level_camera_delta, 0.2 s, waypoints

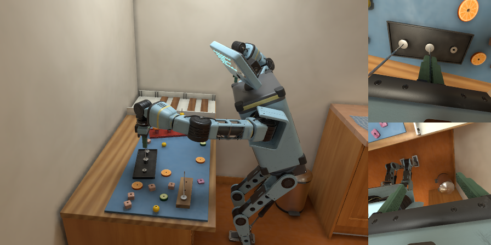R 361 566 1831, 0 100 0, 9 0 100, 110. L -184 749 1234, 0 100 0, -5 0 -100, 3. Base. Camera 1761, 1 45 89, 100 -2 0

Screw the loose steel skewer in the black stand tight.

R500500500 L500500501501532501515 B500500500
